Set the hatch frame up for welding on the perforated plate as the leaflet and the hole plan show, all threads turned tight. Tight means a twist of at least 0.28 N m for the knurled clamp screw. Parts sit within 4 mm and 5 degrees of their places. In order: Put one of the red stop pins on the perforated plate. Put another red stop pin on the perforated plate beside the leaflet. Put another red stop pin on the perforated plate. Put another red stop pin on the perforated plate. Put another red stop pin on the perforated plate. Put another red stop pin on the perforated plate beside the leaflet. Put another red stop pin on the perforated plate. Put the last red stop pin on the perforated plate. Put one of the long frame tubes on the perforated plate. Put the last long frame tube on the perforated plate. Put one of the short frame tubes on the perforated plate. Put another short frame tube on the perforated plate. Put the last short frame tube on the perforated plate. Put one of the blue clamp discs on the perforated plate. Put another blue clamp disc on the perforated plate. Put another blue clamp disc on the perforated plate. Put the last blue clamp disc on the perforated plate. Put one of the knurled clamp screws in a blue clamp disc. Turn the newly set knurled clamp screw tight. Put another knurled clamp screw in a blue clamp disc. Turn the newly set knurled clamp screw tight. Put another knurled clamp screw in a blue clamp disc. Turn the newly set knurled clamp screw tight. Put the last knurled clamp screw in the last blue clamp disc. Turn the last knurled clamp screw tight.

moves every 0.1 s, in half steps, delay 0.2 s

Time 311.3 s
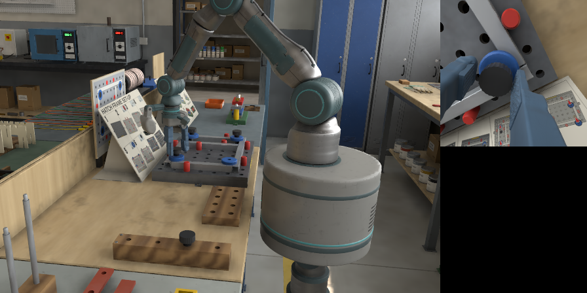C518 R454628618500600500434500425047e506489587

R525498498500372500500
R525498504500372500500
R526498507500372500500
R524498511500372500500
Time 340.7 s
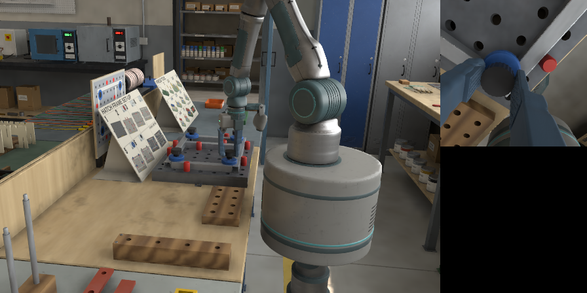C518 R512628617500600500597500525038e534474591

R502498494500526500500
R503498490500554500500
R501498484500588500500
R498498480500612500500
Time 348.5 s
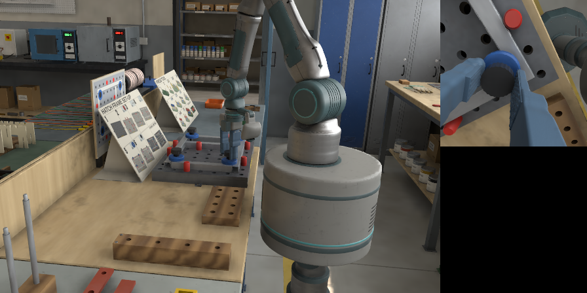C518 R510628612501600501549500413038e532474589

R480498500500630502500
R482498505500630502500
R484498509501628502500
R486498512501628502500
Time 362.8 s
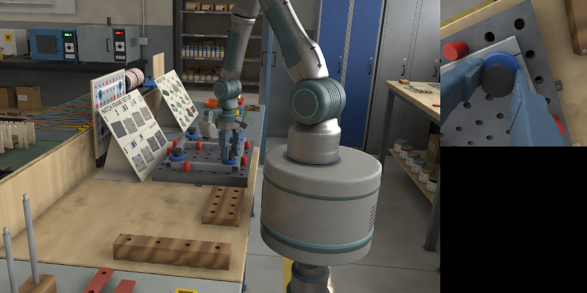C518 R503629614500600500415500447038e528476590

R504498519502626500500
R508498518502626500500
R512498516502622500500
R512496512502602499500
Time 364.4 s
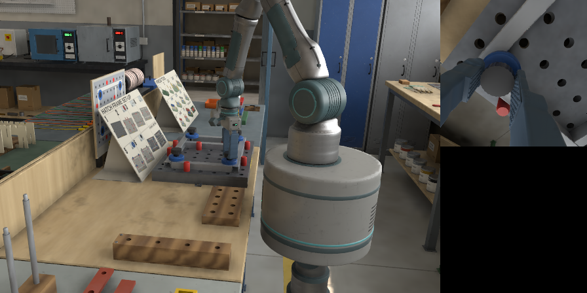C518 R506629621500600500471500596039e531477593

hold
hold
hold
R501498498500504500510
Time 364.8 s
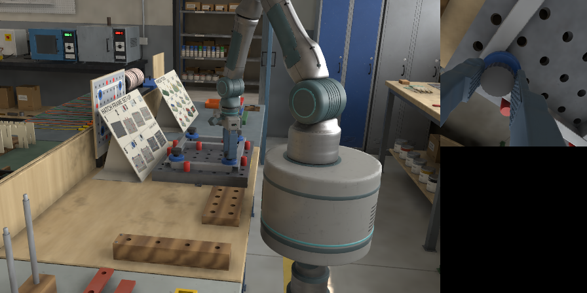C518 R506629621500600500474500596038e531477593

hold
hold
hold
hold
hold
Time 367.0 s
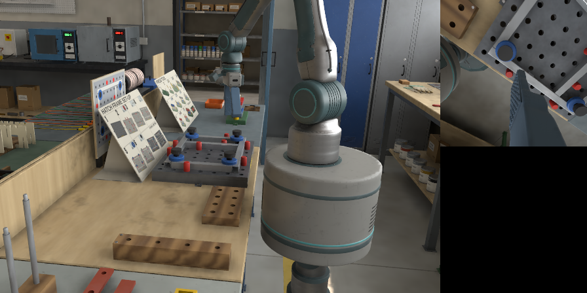C518 R506590621499600500475499597085e552462568

hold
hold
hold
hold
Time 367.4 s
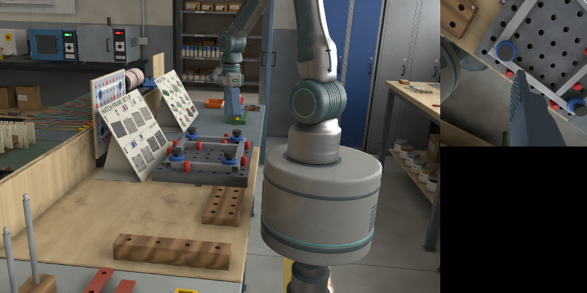C518 R506590621500600500475500597085e552462568

hold
hold
hold
hold
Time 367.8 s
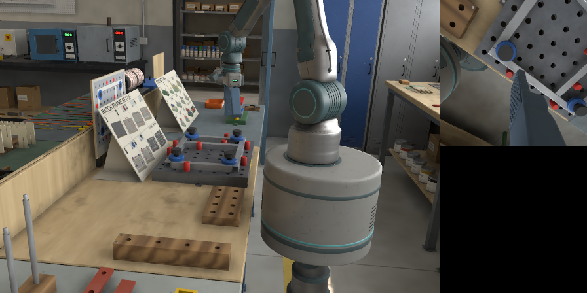C518 R506590621500600500475500597085e552462568

done
